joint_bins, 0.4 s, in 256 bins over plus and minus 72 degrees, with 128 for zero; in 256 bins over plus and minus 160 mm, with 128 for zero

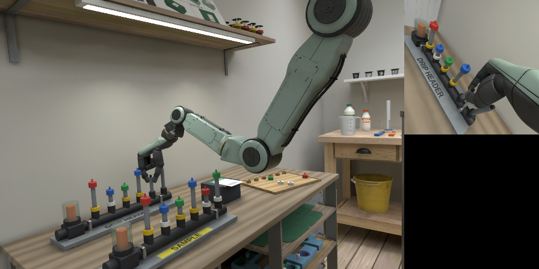R joints 20 28 89 18 -81 -26, 723 -142 122, 5 1 -100, 99 16 5, 0, tips 20 43 148, 21 70 149, 8 54 75, -14 52 68. Torso joints 655. Base. Camera 102 762 378, 40 -91 -10, -92 -40 -6

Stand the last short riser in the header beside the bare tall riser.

128 127 126 128 131 127 0 128 128 128 128 128 128 128 128 128 128 128 128 128 128 128 128
